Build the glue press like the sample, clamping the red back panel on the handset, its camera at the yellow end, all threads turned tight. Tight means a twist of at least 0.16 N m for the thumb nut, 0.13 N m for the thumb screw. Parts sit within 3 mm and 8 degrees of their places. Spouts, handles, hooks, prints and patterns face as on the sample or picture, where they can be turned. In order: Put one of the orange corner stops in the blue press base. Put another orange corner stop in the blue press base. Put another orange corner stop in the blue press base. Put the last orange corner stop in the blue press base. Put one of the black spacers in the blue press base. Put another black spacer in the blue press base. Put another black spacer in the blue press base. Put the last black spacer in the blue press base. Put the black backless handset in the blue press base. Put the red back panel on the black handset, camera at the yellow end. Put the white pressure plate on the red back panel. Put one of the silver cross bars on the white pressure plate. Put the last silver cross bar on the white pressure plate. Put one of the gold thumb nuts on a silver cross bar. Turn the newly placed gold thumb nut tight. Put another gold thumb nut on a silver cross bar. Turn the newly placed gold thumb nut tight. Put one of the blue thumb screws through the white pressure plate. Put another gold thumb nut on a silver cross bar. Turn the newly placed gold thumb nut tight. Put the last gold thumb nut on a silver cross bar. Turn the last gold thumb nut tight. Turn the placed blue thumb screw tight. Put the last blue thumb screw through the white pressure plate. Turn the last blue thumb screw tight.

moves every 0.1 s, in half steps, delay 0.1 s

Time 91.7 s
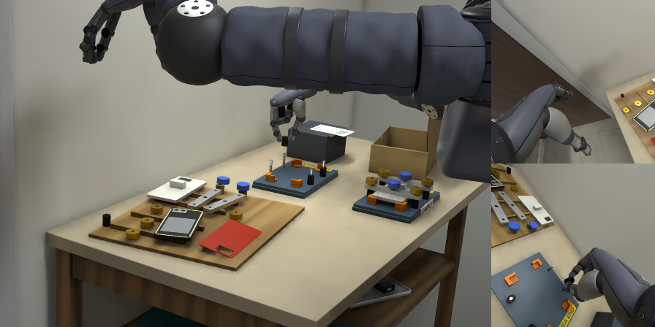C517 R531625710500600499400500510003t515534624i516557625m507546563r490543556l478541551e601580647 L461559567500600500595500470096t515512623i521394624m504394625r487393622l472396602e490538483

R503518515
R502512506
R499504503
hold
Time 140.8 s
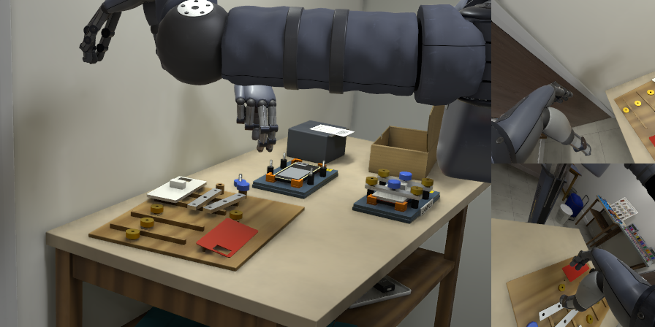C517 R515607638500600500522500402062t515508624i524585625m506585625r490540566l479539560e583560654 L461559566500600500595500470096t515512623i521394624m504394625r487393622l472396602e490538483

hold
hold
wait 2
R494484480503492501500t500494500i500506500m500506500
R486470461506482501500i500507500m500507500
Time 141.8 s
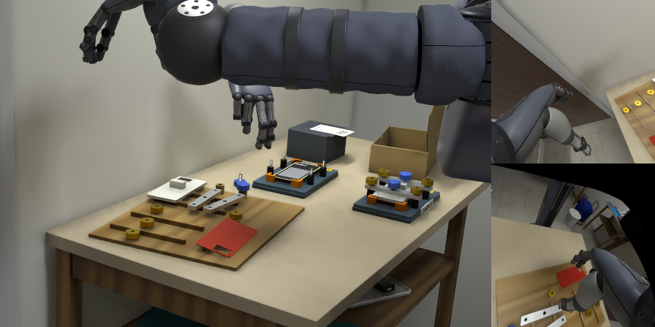C517 R510602625497600505542506410074t515503624i524592625m506592625r490540566l479539560e573560650 L461558566500600500595500470096t515512623i521394624m504394625r487393622l472396602e490538483

R477512429508464505500e451486480
R480524432506464506500e455498475
R482542440507464507500
R484556450507466507500
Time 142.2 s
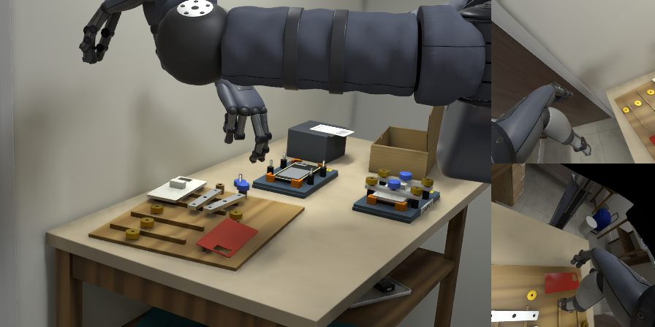C517 R505606610492599510564513425075t515502624i524592625m506592625r490540566l479539560e563560644 L461558566500600500595500470096t515512623i521394624m504394625r487393622l472396602e490538483

R490566463507466507500
R494570473505466508500
R498574482505464508500
R498574489504466507500
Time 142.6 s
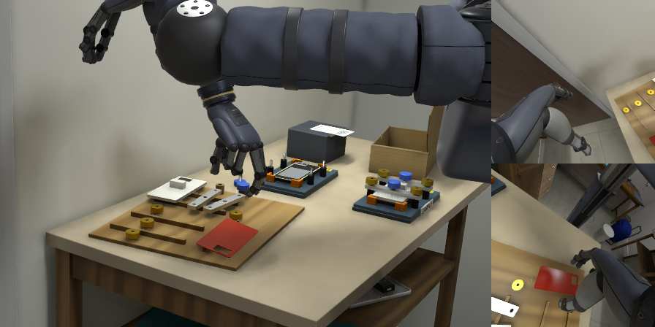C517 R503621602483598512581521445075t515502624i524592625m506592625r490540566l479539560e559566639 L461559566500600500595500470096t515512623i521394624m504394625r487393622l472396602e490538483

R499560496502474506500
R501544497502482506500
R502530499502488503500
R502518499501494502500
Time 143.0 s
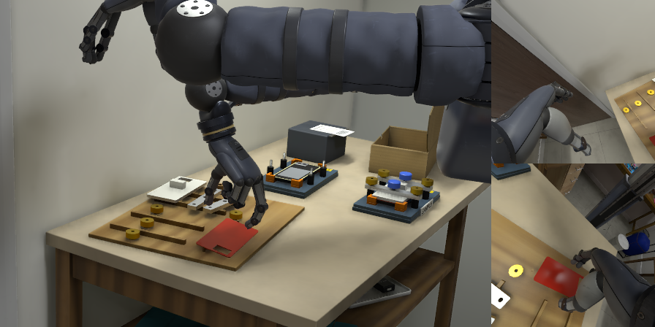C517 R502633601477597510588525461075t515502624i524592625m506592625r490540566l479539560e558570636 L460559566500600500595500470096t515512623i521394624m504394625r487393622l472396602e490538483

R500508500
R500502500500498500500
hold
hold
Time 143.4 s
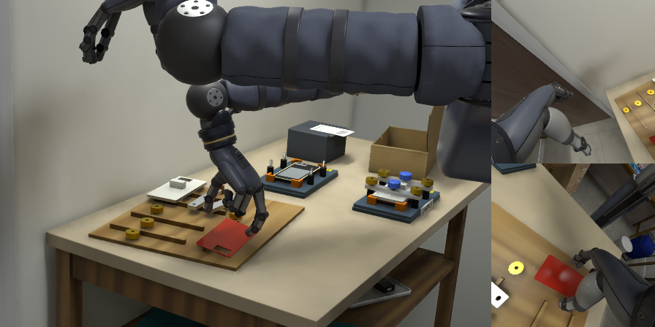C517 R502634601476597510589526463075t515502624i524592625m506592625r490540566l479539560e558570636 L461558566500600500595500470096t515512623i521394624m504394625r487393622l472396602e490538483

hold
R501508502
R499518503
R499522503
R501520502
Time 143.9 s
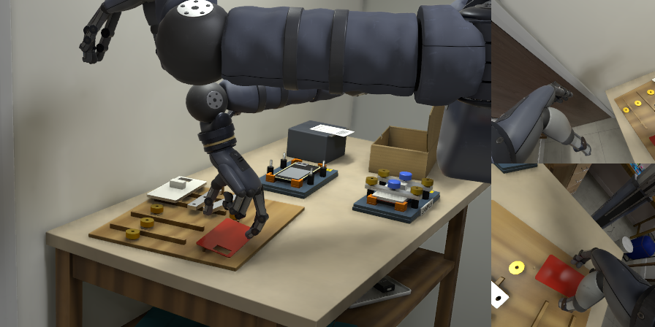C517 R502637602476597510589526463075t515502624i524592625m506592625r490540566l479539560e558571635 L461558566500600500595500470096t515512623i521394624m504394625r487393622l472396602e490538483

R500514500
R499508498
R497504499
R495502503
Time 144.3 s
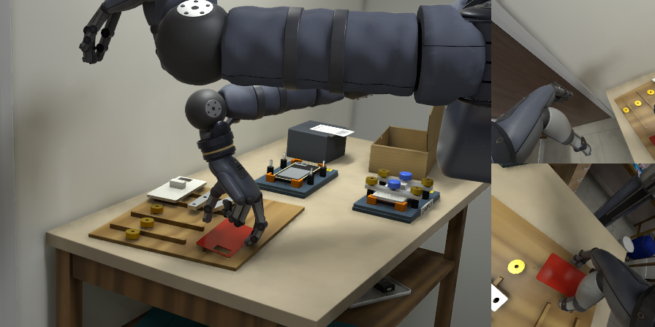C517 R502640602476597510589526463074t515502624i524592625m506592625r490540566l479539560e558572635 L461558566500600500595500470096t515512623i521394624m504394625r487393622l472396602e490538483

R489502505
R487502506
R486504507m500497501
R486504507501502502500
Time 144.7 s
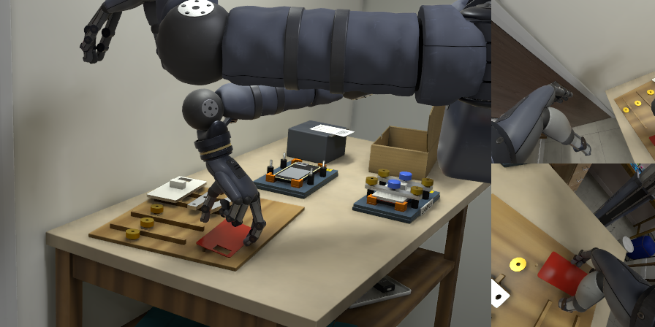C517 R501639602477597510589525463076t515502624i524592625m506595625r490540566l479539560e557572634 L461558566500600500595500470096t515512623i521394624m504394625r487393622l472396602e490538483

R486504507m501494501
R486504507m500493501
R487504506m500493501
R492504505m500493501
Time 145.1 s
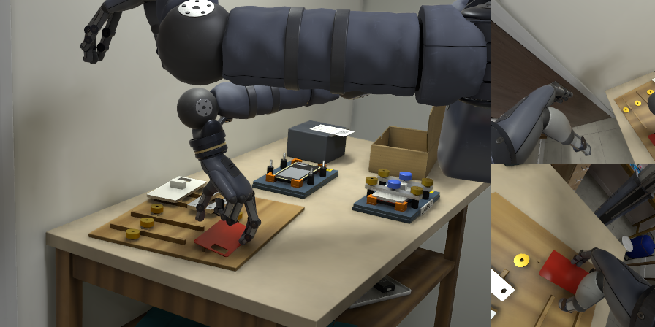C517 R498639603477597510589525462076t515502624i524592625m507594625r490540566l479539560e555571633 L461558566500600500595500470096t515512623i521394624m504394625r487393622l472396602e490538483

R493504504
Rm500493500
Rm500494500
hold
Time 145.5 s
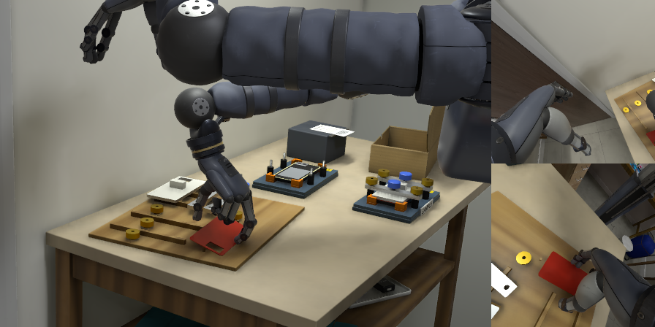C517 R497640604477597510589525462074t515502624i524592625m507589625r490540566l479539560e555571632 L461558566500600500595500470096t515512623i521394624m504394625r487393622l472396602e490538483

R498502501m500501500
Ri500498501m500504500
hold
Rm500503500
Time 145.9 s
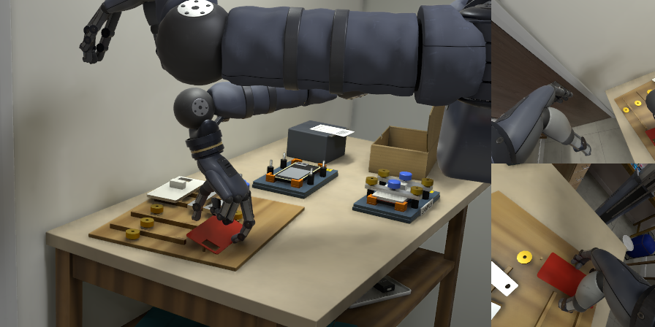C517 R497639604477597510589525462074t515502624i524593625m507590626r490540566l479539560e555571632 L461558566500600500595500470096t515512623i521394624m504394625r487393622l472396602e490538483

hold
hold
R497502502i499497500
R495502503
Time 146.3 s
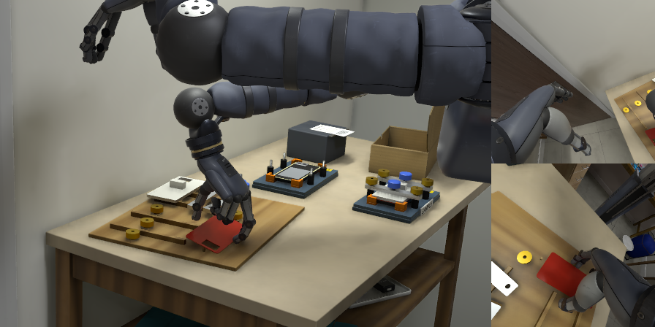C517 R497639604477597510589525462075t515502624i524593625m507591625r490540566l479539560e555571632 L461558566500600500595500470096t515512623i521394624m504394625r487393622l472396602e490538483

R493500504
R492500505i501500500
R491498504i501501500
R492496503
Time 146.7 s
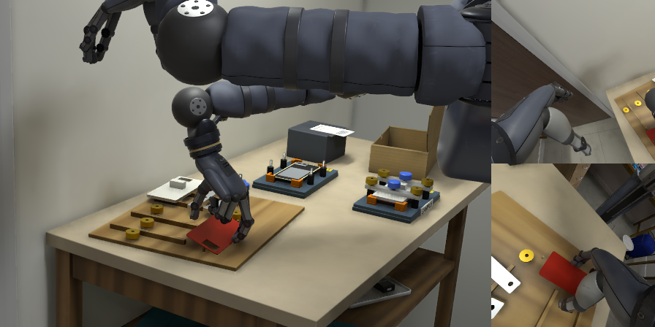C517 R496639605477597510589525462075t515502624i524591625m507593625r490540566l479539560e554571632 L461558566500600500595500470096t515512623i521394624m504394625r487393622l472396602e490538483

Ri500501500
R497496502
hold
hold
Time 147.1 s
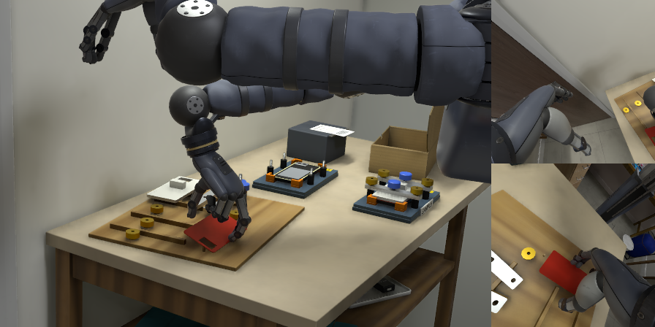C517 R494639605476597510589526462075t515502624i524591625m507592625r490540566l479539560e554571631 L461558566500600500595500470096t515512623i521394624m504394625r487393622l472396602e490538483

hold
hold
hold
hold
